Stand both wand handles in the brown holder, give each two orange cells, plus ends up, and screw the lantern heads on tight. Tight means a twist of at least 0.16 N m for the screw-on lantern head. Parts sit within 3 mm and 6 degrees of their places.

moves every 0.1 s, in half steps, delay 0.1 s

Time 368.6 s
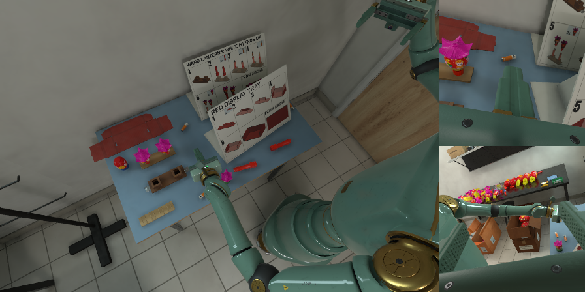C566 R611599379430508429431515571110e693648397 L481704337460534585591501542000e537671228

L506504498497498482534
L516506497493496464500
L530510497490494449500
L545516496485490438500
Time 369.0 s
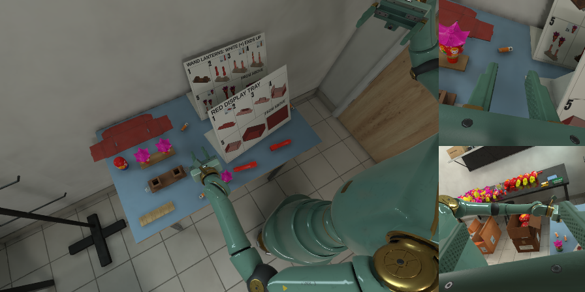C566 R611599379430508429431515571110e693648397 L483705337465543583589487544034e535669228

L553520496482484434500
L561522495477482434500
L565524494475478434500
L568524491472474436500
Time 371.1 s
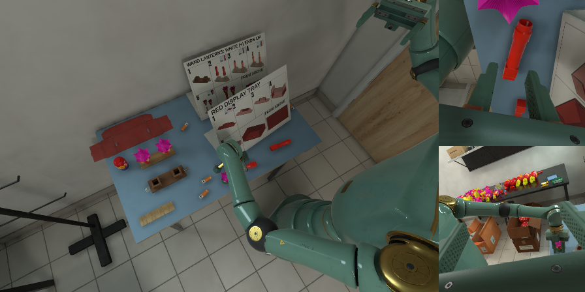C566 R611599379430508429431515571110e693648397 L531731331532594510470500595034e536665259

L509558508
L511558509
L511548507
L509534503
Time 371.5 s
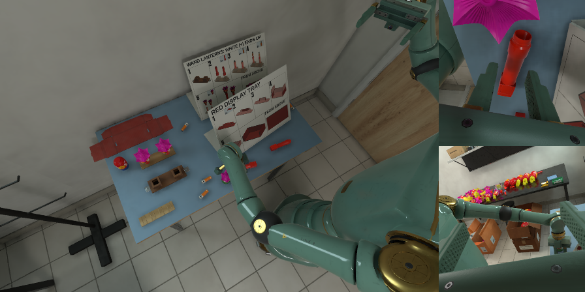C566 R611599379430508429431515571110e693648397 L532742333532594510470500595034e541669264

L505518503
L503506501500500500466
hold
hold
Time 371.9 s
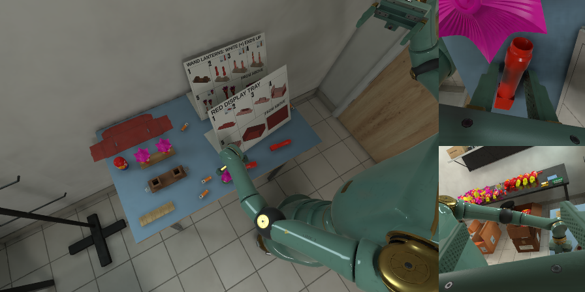C566 R611599379430508429431515571110e693648397 L533747333532594510470500595022e543670266

hold
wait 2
L497480497
L494456495
L490430495
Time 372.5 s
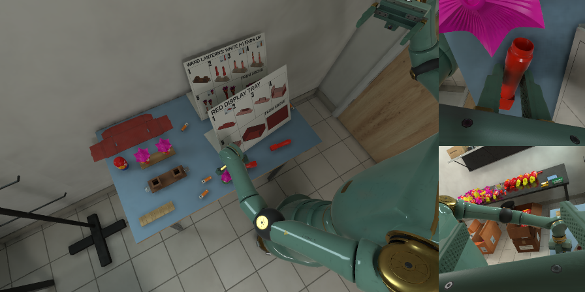C566 R611599379430508429431515571110e693648397 L533744333532594510470500595022e543670265

L485412492
L479402492500502500500
L473398494505504503500
L463398497518514509500
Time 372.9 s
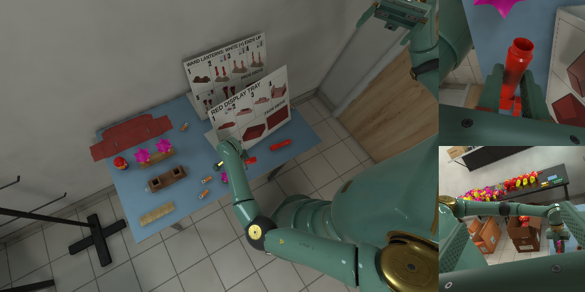C566 R611599379430508429431515571110e693648397 L529726332531594511471499596022e535664259

L453400498528524516500
L444412501537532526500
L437422505544536532500
L435440508545538538500
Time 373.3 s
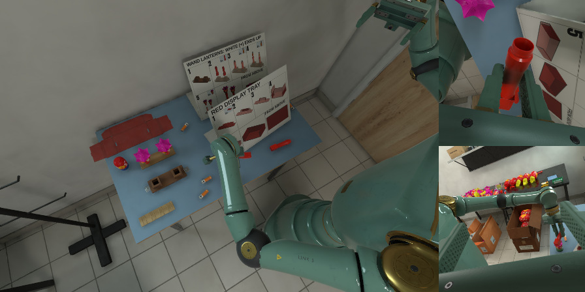C566 R611599379430508429431515570110e693648397 L519706332520594527491474596022e528656250

L435454508545536543500
L437468507542534548500
L440476508539534551500
L442486508536532554500
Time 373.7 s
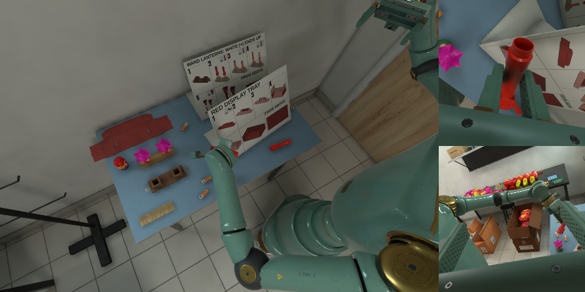C566 R611599379430508429431515570110e693648397 L505697334502585552529450581022e526654238

L444492507532528557500
L445498507529526560500
L445506507527524561500
L447514506524520564500
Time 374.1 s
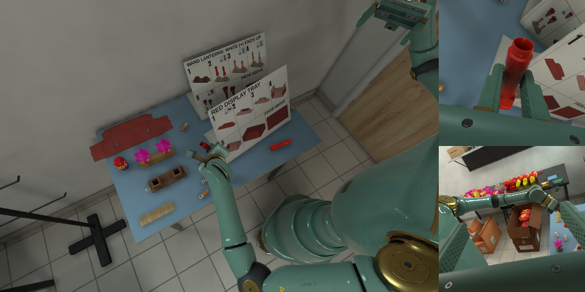C566 R611599379430508429431515571110e693648397 L494695336483568571567455560022e528658230

L451520505523518566500
L458524505520514565500
L465530502517510560500
L477534501510504547500
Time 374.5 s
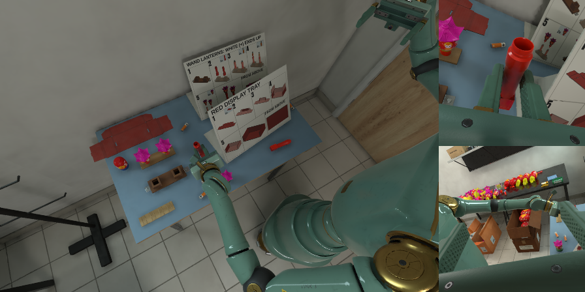C566 R611599379430508429431515571110e693648397 L484699337466545583589485544022e532664227

L487532500505502530500
L496520501502500514500
L500508500
hold
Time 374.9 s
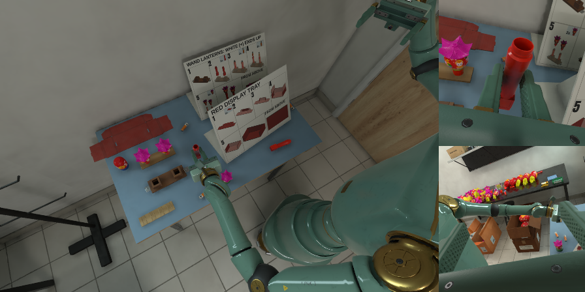C566 R611599379430508429431515571110e693648397 L481704337461534585591501542022e536670228

hold
hold
B503504501
B508511503
B513518506
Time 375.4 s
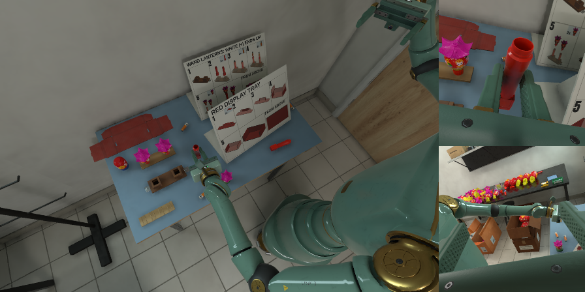C566 R611599379430507429431514570110e692648397 L481704337460534585591501542022e536670228

B518525508
B522530509
L497500499 B524534510
B525536511
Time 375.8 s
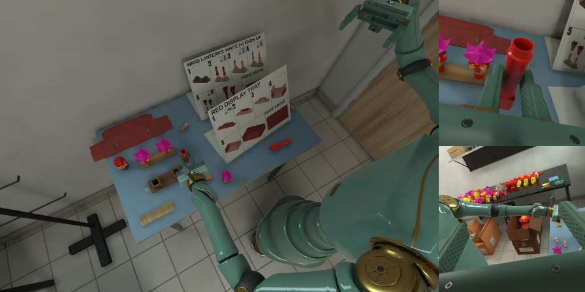C566 R596599376431508428429515569110e678648395 L467704331458535584590500544022e525670223

B526537511
B525535510
B522531509
L504496501501500502500 B519527508
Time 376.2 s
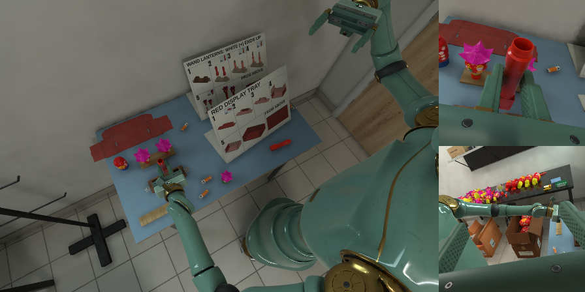C566 R574599370434508426427515567110e656648392 L447704321456535583588500547022e508670216

B515520506
B509513504
L503498501
hold
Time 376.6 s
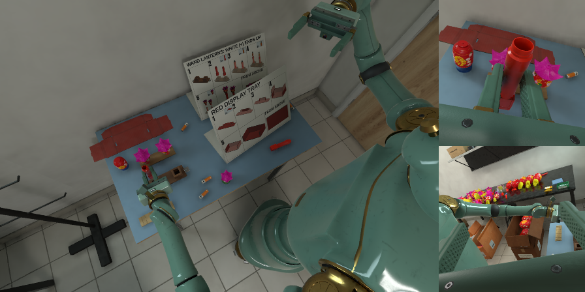C566 R561599367435508424426515565110e643648390 L435704316454534582587501548022e499671211

hold
hold
hold
hold
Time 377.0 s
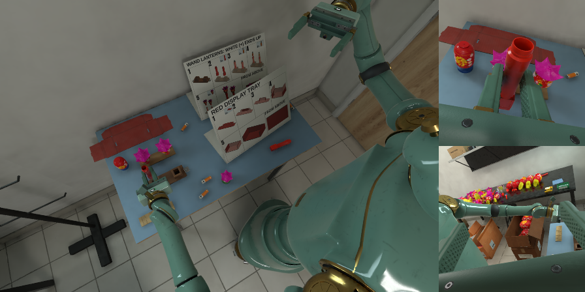C566 R562599367435508424426515565110e642648390 L436704316454534582587501549022e498671211

hold
hold
hold
hold
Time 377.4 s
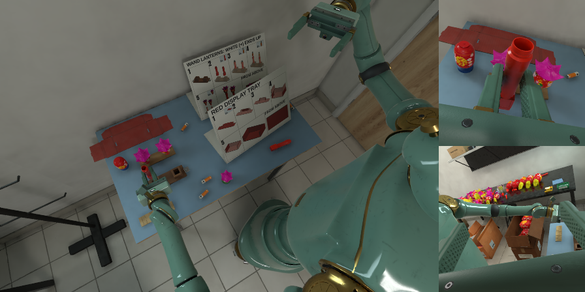C566 R562599367435508424426515565110e642648390 L436704315454534582587501549022e498671211

L506516492
L510532484
L511548482502500499500
L508554487
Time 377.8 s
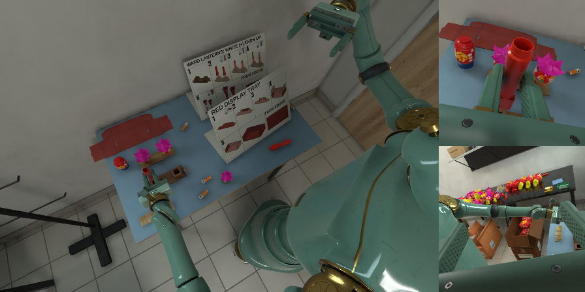C566 R562599367435508424426515565110e642648390 L436708314454534582587501549022e500672210

L506550492
L503536497
L502518499
hold
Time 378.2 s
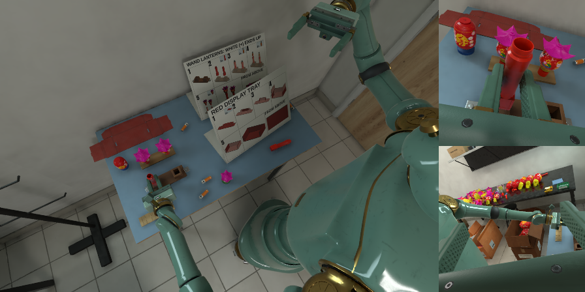C566 R562599367435508424426515565110e642648390 L438718312454534582587500548022e501673211

hold
hold
hold
L491506511497502499500
L483514518496504499500
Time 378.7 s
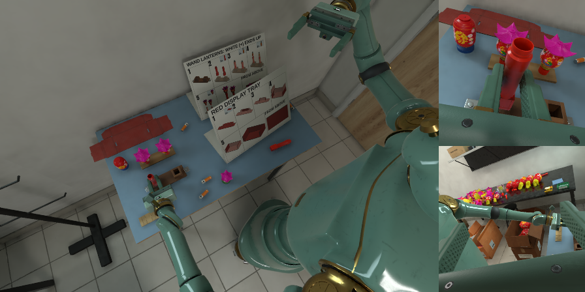C566 R562599367435508424426515565110e642648390 L438719312455534582588500548022e501673212

L485516513
L495518504
L500518500
L500516500
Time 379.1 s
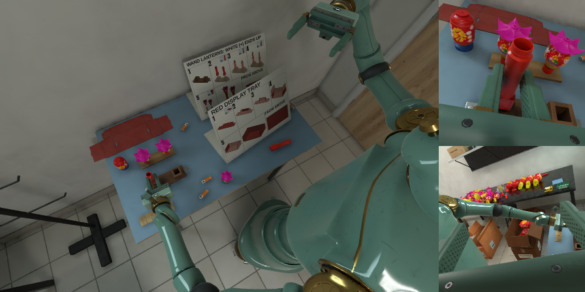C566 R562599367435508424426515565110e642648390 L435722314456535582588501547022e496669217

L502522499
L502528499
L502540499
L497536503
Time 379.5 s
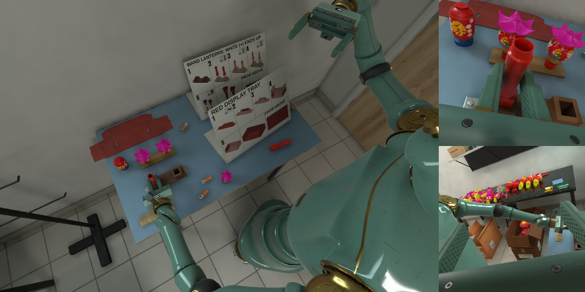C566 R563598366435508424426514565110e642648390 L435727314455535582588501547022e497670220

L499514503
hold
L502504499
hold
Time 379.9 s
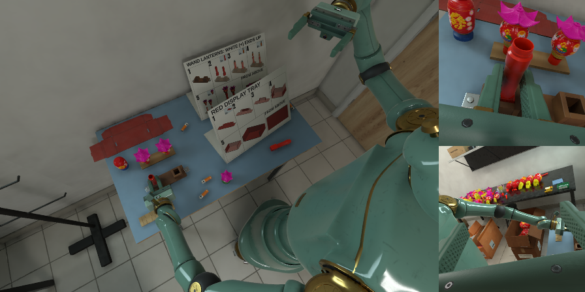C566 R562599367435508424426515565110e642648390 L435730314456535582588501547022e497670223

L502504499499500498521
hold
hold
hold
L503496497
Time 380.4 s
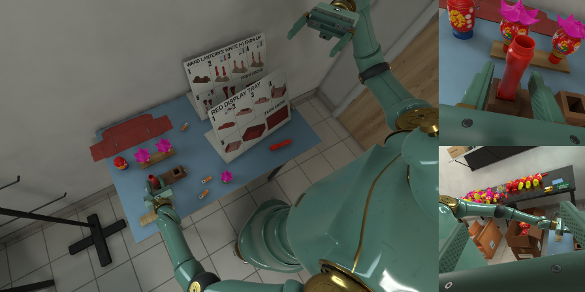C566 R562599367435508424426515565110e642648390 L435731314456536582588501547043e497670223

L509488482
L518476463
L524452450
L526430448
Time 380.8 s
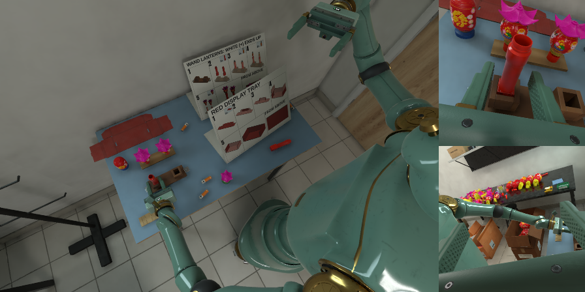C566 R562599367435508424426515565110e642648390 L437728311456536582588501547043e498671216

L523414453
L517404461e522492428
L513402473501500502500e510482445
L507406483e500476458
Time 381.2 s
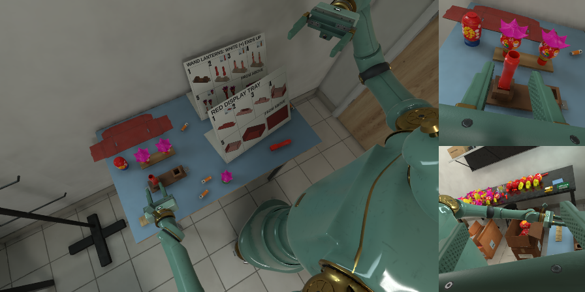C566 R562599367435508424426515565110e642648390 L442712301456536582588501547043e504672198

L505424490e495478472
L503444495e493482483
L502468499e496490493
Le499496498
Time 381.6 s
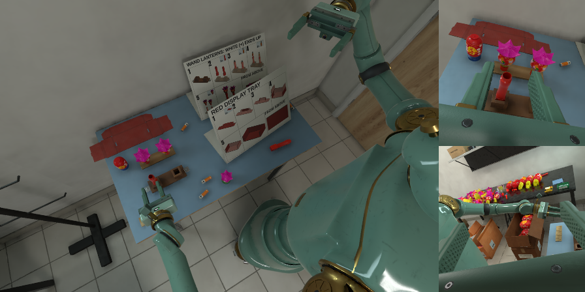C566 R562599367435508424426515565110e642648390 L443696299456536582588501547043e503667192

L500498500
hold
B500501500
B503507500
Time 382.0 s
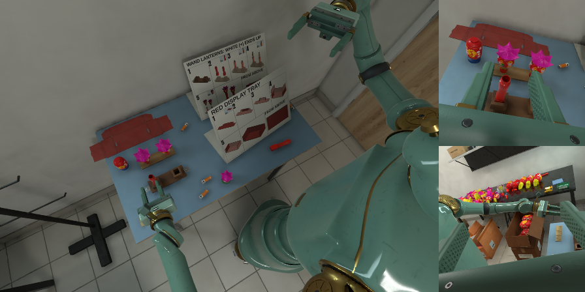C566 R562599367435508424426515565110e642648390 L443694299456536582588501547043e503667191

B508520500
B514533501
B518544501
B521551501
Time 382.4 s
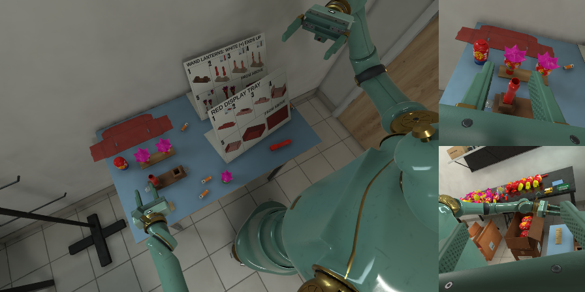C566 R555599363435507424426514565110e635648386 L436694295455536582588501547043e496667187

B522554501
B521553501
B519548501
B516539501
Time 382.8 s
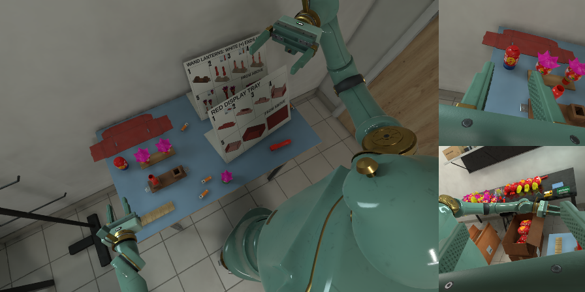C566 R533599351435508424425515565110e614648375 L415694283455536582588501547043e475667175

B511526501
B505512500
hold
hold
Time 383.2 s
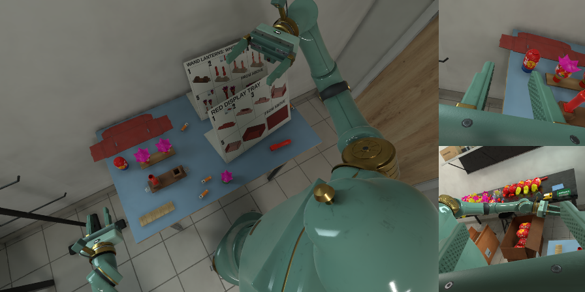C566 R521599344436508424425515565110e602648369 L403695276455536582588501548043e464667169

hold
hold
hold
hold
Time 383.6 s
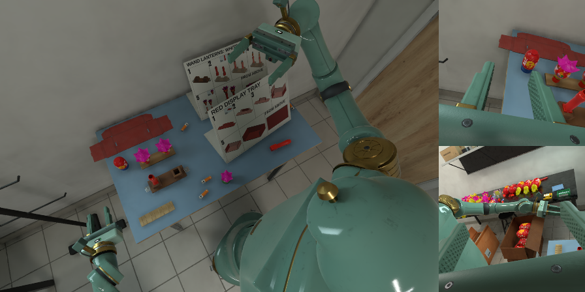C566 R522599345435508424425515565110e602648368 L403694276455536582588501548043e464667169

hold
hold
hold
R504508501490504482460 L509502501503500482487
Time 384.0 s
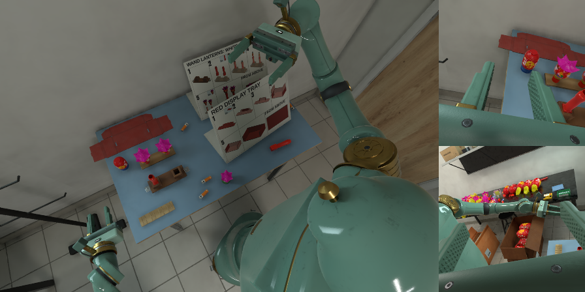C566 R522599345435508424425515565110e602648368 L404694276455536582588501548043e464667169

R514520504480508462460 L520506504505498463500
R531546511472512444460 L537514510506494446500
R543570518466516431464 L554522512506492433500
R555586521463520428500 L572526515504488425500
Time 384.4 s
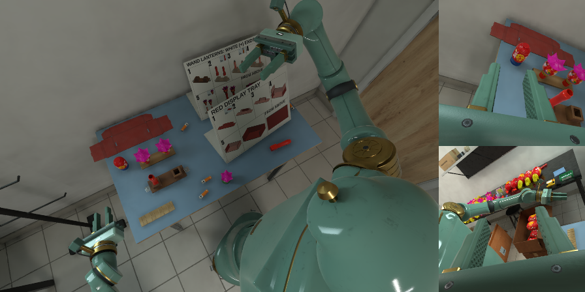C566 R525604346434514426436541565052e610646368 L407696277463543582584478550030e463665169

R561596521463522430500e601480468 L581528517500486425500
R563598520465522434500e589486464 L588532519495484424500
R560598519468522439500e570498463 L590536520493482425500
R558598519469524442500e556520459 L593538521489480426500
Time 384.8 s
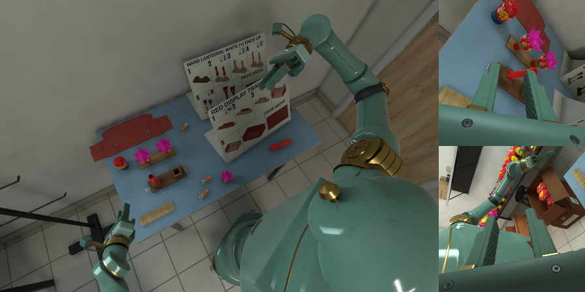C566 R537623350434528431478581554034e630643361 L424703281482558580554438557030e464668172

R561598521470526444500 L594540521486478427500
R562600523470528444500 L596540520480474429500
R561598521473528448500 L596540520477474432500
R561600521474530450500 L596542520475472432500
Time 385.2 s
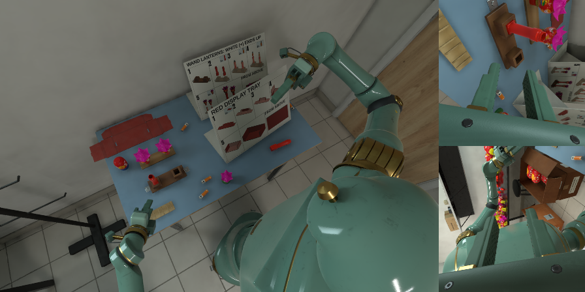C566 R549644355435539435522592533034e641649352 L444712285503569572505428569030e467674178

R561600521474530450500 L594544519471470434500
R559598521474532451500 L592544519466470437500
R559600521475534453500 L589544518464470440500
R561602521475536453500 L581546517461468443500
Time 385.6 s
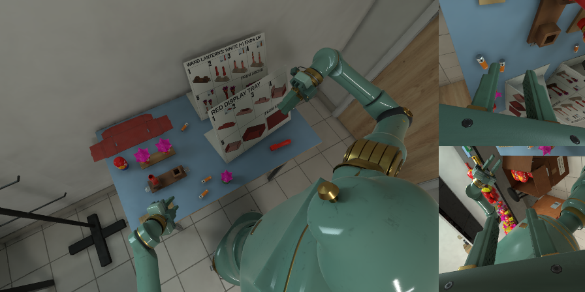C566 R561665359436550441559581505034e648652343 L464721289524577559458453578030e470681187

R561600521475538453500 L569544514461470449500
R558598519476540455500 L548538512470478463500
R557598520476540457500 L528530508480486477500
R557600520476542457500 L511516503488494489500
